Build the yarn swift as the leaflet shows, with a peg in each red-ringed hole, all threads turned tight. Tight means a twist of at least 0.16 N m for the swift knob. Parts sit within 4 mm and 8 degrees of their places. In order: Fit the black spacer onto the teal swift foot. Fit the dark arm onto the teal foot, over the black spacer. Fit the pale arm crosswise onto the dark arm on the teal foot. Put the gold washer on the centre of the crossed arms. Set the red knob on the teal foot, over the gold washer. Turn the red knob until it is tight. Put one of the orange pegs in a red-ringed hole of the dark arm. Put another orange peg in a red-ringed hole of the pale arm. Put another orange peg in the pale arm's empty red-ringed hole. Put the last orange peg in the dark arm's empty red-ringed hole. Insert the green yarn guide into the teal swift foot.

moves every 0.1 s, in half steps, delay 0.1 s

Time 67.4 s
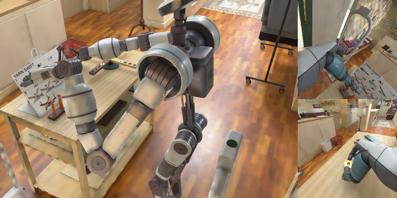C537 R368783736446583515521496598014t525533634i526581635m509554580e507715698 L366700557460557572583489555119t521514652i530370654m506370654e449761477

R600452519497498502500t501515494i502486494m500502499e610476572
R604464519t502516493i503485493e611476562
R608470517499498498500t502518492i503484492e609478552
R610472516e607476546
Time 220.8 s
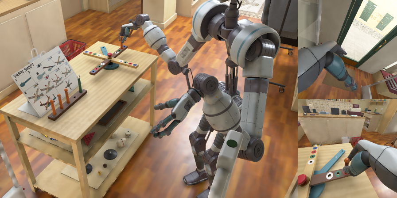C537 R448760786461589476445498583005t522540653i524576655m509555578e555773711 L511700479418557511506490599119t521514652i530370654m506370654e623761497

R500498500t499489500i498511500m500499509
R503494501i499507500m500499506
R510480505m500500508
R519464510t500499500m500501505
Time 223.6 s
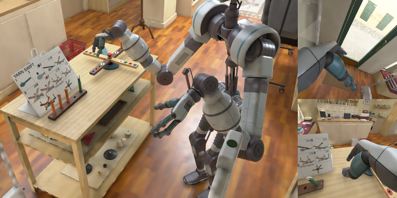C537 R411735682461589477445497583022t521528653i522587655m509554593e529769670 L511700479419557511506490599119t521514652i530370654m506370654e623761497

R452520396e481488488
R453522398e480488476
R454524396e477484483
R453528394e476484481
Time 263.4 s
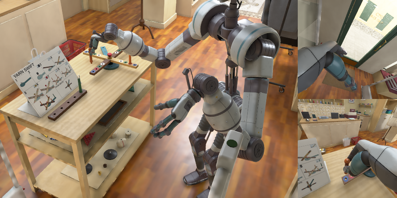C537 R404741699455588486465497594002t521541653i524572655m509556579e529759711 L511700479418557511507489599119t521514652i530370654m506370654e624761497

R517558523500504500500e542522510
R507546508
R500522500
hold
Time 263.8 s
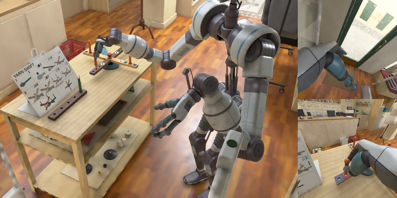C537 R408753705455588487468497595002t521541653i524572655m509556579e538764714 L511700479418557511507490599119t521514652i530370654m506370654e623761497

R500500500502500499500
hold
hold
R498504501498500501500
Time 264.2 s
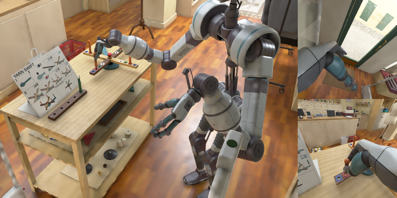C537 R409753705456589488468496595002t521541653i524572655m509556579e538764714 L511700479418557511506490599119t521514652i530370654m506370654e623761497

R498508501496500501500
R500508500
hold
hold
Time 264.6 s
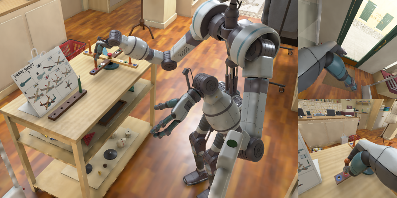C537 R408754705455588487468498595002t521541653i524572655m509556579e539765713 L511700479418557511507490599119t521514652i530370654m506370654e623761497

R500502500
R500506500497500499500
R500508500
R500510500
R499512496504500499500
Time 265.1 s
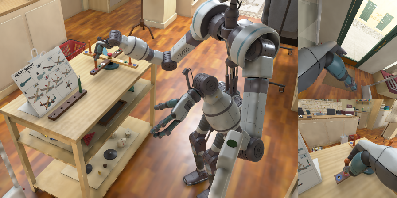C537 R408755705455588486468499595002t521541653i524572655m509556579e539765713 L511700479418557511506490599119t521514652i530370654m506370654e623761497

R498514494507500497500
R495514491507500497500
R495514493507500495500t504514496
R496512495
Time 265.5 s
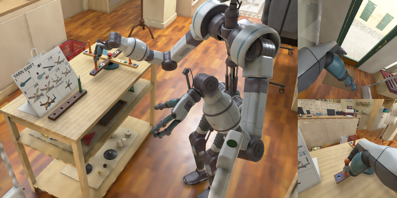C537 R408758704457589489468496595002t521541653i524572655m509556579e539765713 L511700479418557511506490599119t521514652i530370654m506370654e623761497

R499508496504500499500
R499506498
hold
hold
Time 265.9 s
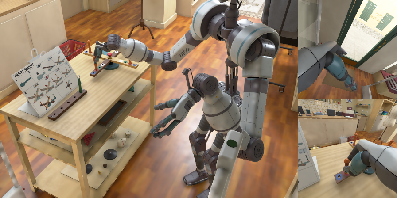C537 R408759704458590492468494594002t522541653i524572655m509556579e538765713 L511700479418557511506490599119t521514652i530370654m506370654e623761497

hold
R500506500t503516495i502485494
R501510502
R501514502
R501514502
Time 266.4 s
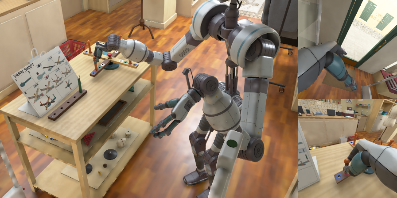C537 R408760704458590492468494594002t522541653i524572654m509556579e539765712 L511700479418557511506489599119t521514652i530370654m506370654e623761497

R498514501
R498514501
hold
hold
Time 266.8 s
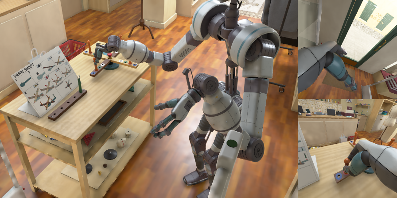C537 R408762704458590492468494594002t523541653i524572654m509556579e540766712 L511700479418557511506489599119t521514652i530370654m506370654e623761497

R501500502498500501500
R501492504496500501500
R502488506493500503500e502498506
R502484506491500504500
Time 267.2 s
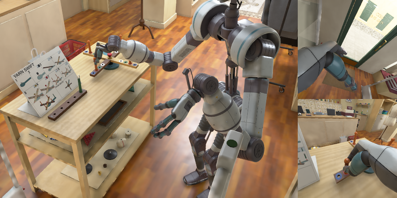C537 R408762704457590491468495595002t523542653i524572654m509556579e540766712 L511700479418557511507489599119t521514652i530370654m506370654e623761497

R502488506493500503500
R501492504
R501494502498500501500
hold
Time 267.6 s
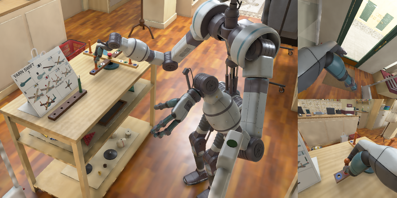C537 R408759705456589486468499595002t522542653i524572654m509556579e541766713 L511700479418557511507490599119t521514652i530370654m506370654e623761497

hold
hold
R500502500t501508498i501492498
R500504500t500501500i500499500
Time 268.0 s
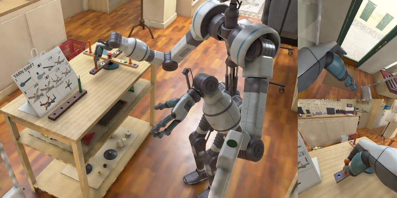C537 R408759705456588486468499595002t522541653i524572654m509556579e540766713 L511700479418557511506490599119t521514652i530370654m506370654e623761497

Rt500499500i500501500
hold
Rt500499500i500501500
hold
Rt500495500i499505500m500500501
Rt500491500i498510500m500501504
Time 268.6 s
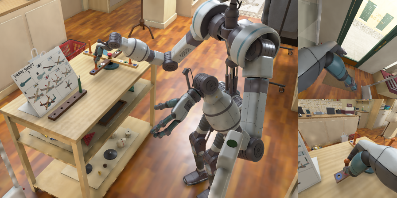C537 R408759705456588486468499595006t522539653i524575655m509556579e541766713 L511700479418557511506490599119t521514652i530370654m506370654e623761497

R500498500t500489500i498512500m500499508
R503494501t500492500i499510500m500496507
R510480503m500499507
R519466506m500500506
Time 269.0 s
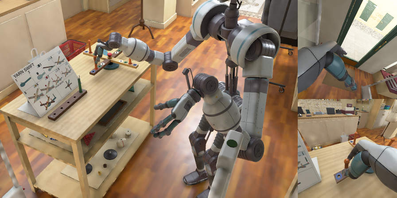C537 R408759705456588486468499595021t522529653i522586655m509554586e541766713 L511700479418557511506490599119t521514652i530370654m506370654e623761497

R529450504
R535440495e494490513
R531432465m500500501e478488500
R521432432502502499500e460488479
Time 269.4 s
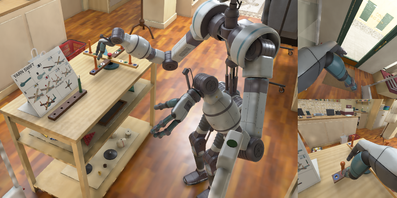C537 R415748705455588486468499595024t522527653i522589655m509554592e539764715 L511700479418557511507490599119t521514652i530370654m506370654e623761497

R504452404e449490457
R489474391e446492443
R474498388502500499500e450496436
R467514391502500499500e457498431
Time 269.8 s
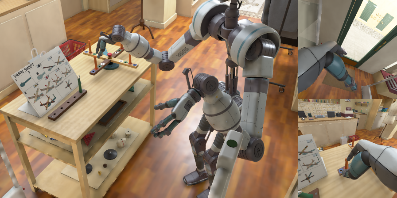C537 R416739689455588487469498595024t522527653i522589655m509554592e532763708 L511700479418557511506490599119t521514652i530370654m506370654e624761497

R459528398e463498431
R454536402500500500500e467496431
R452548407502500499500e473498433
R450552412e476498436
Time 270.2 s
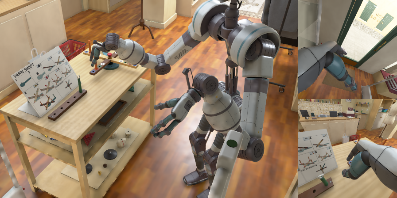C537 R408744668456589488470497595024t522527653i522589655m509554592e524762694 L511700479418557511506490599119t521514652i530370654m506370654e623761497

R451556427e481498445
R453558445500500500500
R462554467
R468548484
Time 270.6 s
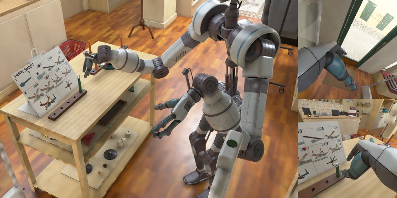C537 R398756653457589490470496595024t522527653i522589655m509554592e519762682 L511700479419557511506490599119t521514652i530370654m506370654e623761497

R474546493
R474544495
R477540496
R481532496
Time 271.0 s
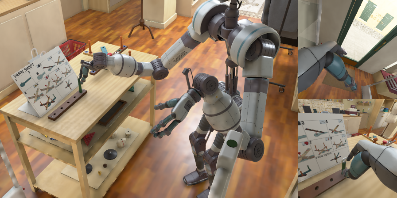C537 R391766650456589489470497595024t522527653i522589655m509554592e519762678 L511700479418557511506490599119t521514652i530370654m506370654e623761497

R489520498
hold
hold
hold
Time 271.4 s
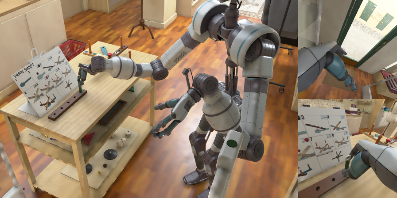C537 R389770649456589489470497595024t522527653i522589655m509554592e519762677 L511700479418557511506490599119t521514652i530370654m506370654e623761497

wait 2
Rt500503500i500496500
Rt500505500i501495500
Ri501495500
Rt500504500i501495500
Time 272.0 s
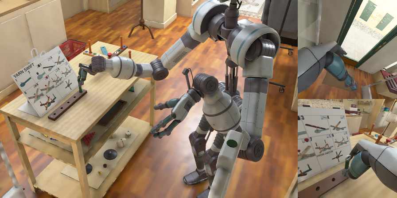C537 R389770649456589489470497595020t522529653i523586655m509554592e519762677 L511700479418557511506490599119t521514652i530370654m506370654e623761497

Rt500504500i500495500
Ri500495500
Rt499504500i500495500
Rt499504500i500495500
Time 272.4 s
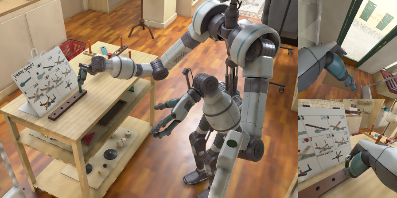C537 R389770649456589489470497595012t522534653i523579655m509554592e519762677 L511700479418557511506490599119t521514652i530370654m506370654e623761497

Rt500504500i501495500
Rt500504500i501495500
Rt500504500i501495500
Rt500505500i500495500
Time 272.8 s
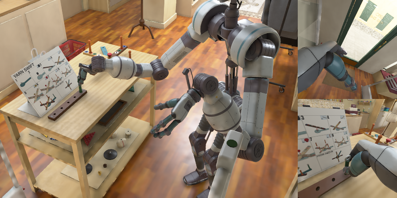C537 R389770649456589489470497595004t521539653i524574655m509554592e519762677 L511700479418557511506490599119t521514652i530370654m506370654e623761497

Rt500503499i500496499
Rt501508498i501492497m500500497
Rt501513496i502487495m500499496
Rt501514496i502487495
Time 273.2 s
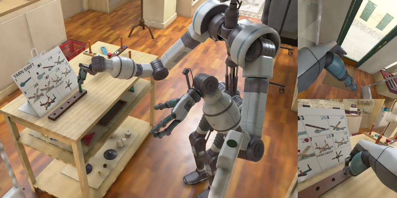C537 R389770649456589489470497595002t521540653i524572655m509554591e519762677 L511700479418557511506490599119t521514652i530370654m506370654e624761497

R500490500t501515495i502486495m500500496
R500472500t502515496m500500496e489490506
R500452506m500500496
R502440516m500500496
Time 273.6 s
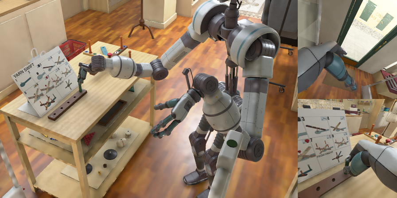C537 R389766649456589489470497595001t521541653i524571655m509554586e517760678 L511700479418557511507490599119t521514652i530370654m506370654e623761497

R506438543
R509438574m500500496
R512446600500502500500e501490564
R513458608e505490571
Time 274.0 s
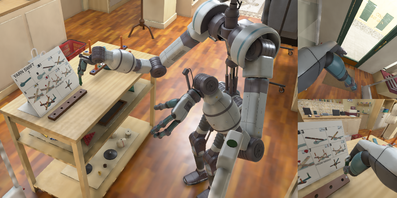C537 R390755657456589489470496595001t521541653i524571655m509554582e516759682 L511700479418557511507489599119t521514652i530370654m506370654e624761497

R513464613499502498500m500502498e510490571
R512468615e513490568
R512472615502502499500e516490569
R514478615502502499500e519492568
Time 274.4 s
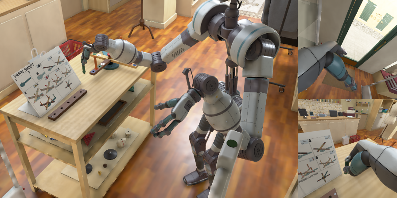C537 R393746683456589489471497596002t521541653i524571655m509556579e519756700 L511700479418557511507490599119t521514652i530370654m506370654e624761497

R514478615e520490565
R510478616500502500500e522488562
R511484618500504500500e521486561
R511488618e523486560
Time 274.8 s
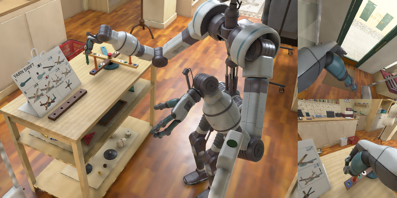C537 R395742704456589490471496596002t521541653i524571655m509556579e522755710 L511700479418557511507490599119t521514652i530370654m506370654e623761497

R511492618e526488557
R509492619e525486555
R511498618502502499500e526486552
R510502616e527486548
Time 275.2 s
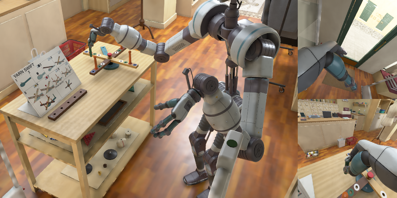C537 R397741731457590491473497596002t521541653i524571655m509556579e528751725 L511700479418557511507489599119t521514652i530370654m506370654e624761497

R510506616501502502500e528488545
R510510616501502502500e527488543
R512514617e526488541
R512514617e523486538
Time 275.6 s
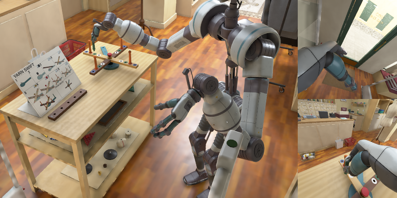C537 R399742752456590491474497596002t521541653i524571655m509556579e532749732 L511700479418557512507489599119t521514652i530370654m506370654e624761497

R512518617500502500500e522486536
R514520615e521486533
R514522615e518484532
R513526613501502502500e517484528
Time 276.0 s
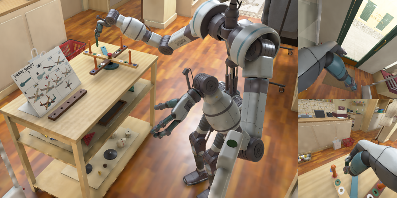C537 R402746778456590491474497597002t521541653i524571655m509556579e537745741 L511700479418557511507489599119t521514652i530370654m506370654e623761497

R513532613e514484527
R514536610e512484525
R513546602503502501500e510486520
R511554586e508490514
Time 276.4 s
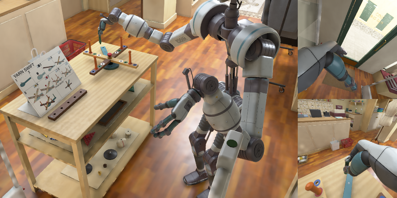C537 R404751799456589491475497597002t521541653i524571655m509556579e539742745 L511700479418557511507489599119t521514652i530370654m506370654e623761497

R508554559
R504552528
R500536506
R499516498
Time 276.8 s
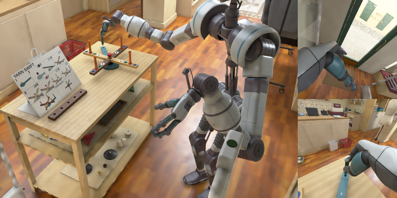C537 R405763812456589492475497597002t521541653i524571655m509556579e541742746 L511700479418557511507490599119t521514652i530370654m506370654e624761497

hold
hold
hold
hold
R500504500497502499500t503515496i502487496
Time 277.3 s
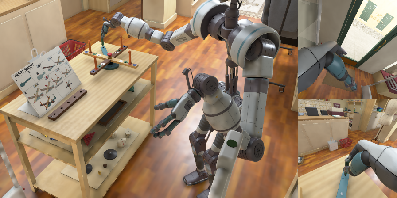C537 R405764812455589493476496597002t521541653i524571655m509556579e541742746 L511700479418557511507490599119t521514652i530370654m506370654e624761497

R501506502495504498500
R499506503493504498500
R499506503495504498500
hold
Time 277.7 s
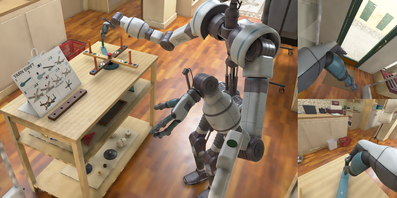C537 R405765812456589490478500598002t521541653i524572655m509556579e539741746 L511700479418557511506490599119t521514652i530370654m506370654e624761497

hold
hold
R499502498501500502500
R501504497
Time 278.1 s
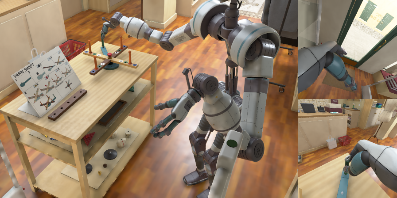C537 R405765812457590490479500598002t521541653i524572655m509556579e539741746 L511700479418557511506490599119t521514652i530370654m506370654e624761497

R501508497503500503500
R500506500
R500510500
R500508500
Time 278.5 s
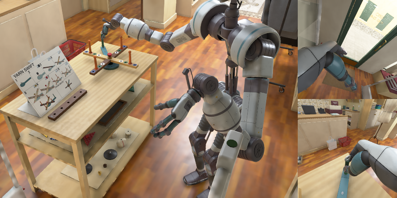C537 R405766812455589492479498598002t521541653i524572655m509556579e540743745 L511700479418557511506490599119t521514652i530370654m506370654e624761497

R500508500
hold
hold
hold
R499506498
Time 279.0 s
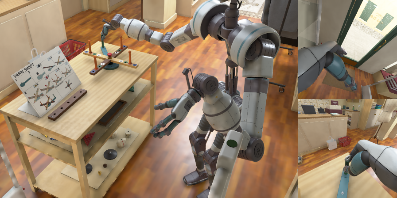C537 R405768812455589492479498598002t521541653i524572655m509556579e540743745 L511700479418557511506490599119t521514652i530370654m506370654e624761497

R500512500
R500514500
R500512500
hold
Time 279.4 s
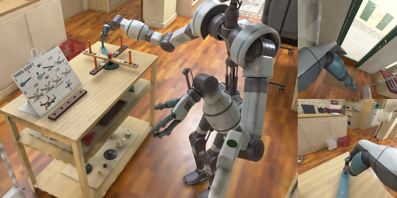C537 R405770812455589492479498598002t521541653i524572655m509556579e540743744 L511700479418557511506490599119t521514652i530370654m506370654e624761497

hold
Rt502510497i502489497
Rt501504499i501496499
Rt500499500i500501500
hold
Rt500499500
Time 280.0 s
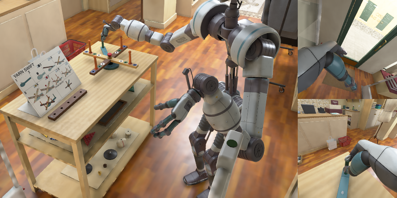C537 R405770812455589492479498598004t521540653i524574655m509556579e540744744 L511700479418557511506490599119t521514652i530370654m506370654e624761497

Rt500499500i500501500
R500500500t500497500i499503500
Rt500493500i499508499m500499503
Rt500491500i498510499m500497505
Rt500490500i499511500m500499510
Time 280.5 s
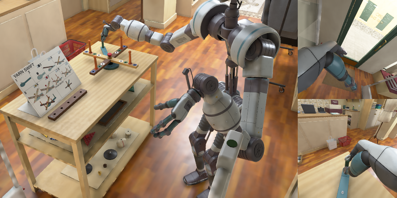C537 R405770812455589492479498598009t521537653i523577655m509555579e540744744 L511700479418557511506490599119t521514652i530370654m506370654e624761497

Rt500490500i499510500
Rt500491500i499508500m500500503
Rt500495500m500500503
Rm499500504
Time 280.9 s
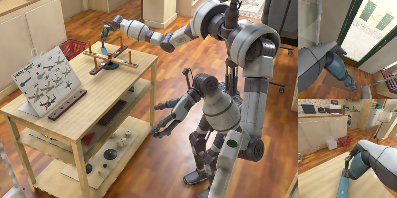C537 R405770812455589492479498598029t521523653i522592655m509554588e540744744 L511700479418557511506490599119t521514652i530370654m506370654e624761497

Ri500501500
hold
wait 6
R503496501
R511484502
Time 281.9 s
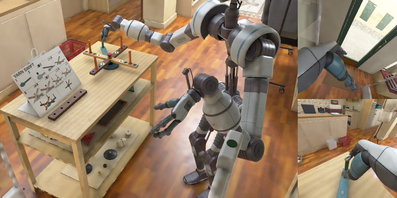C537 R405770812455589492479498598031t521522653i522593655m508554592e540744744 L511700479418557511506490599119t521514652i530370654m506370654e624761497

R520468503
R527452505
R533442507
R534422506e523488526
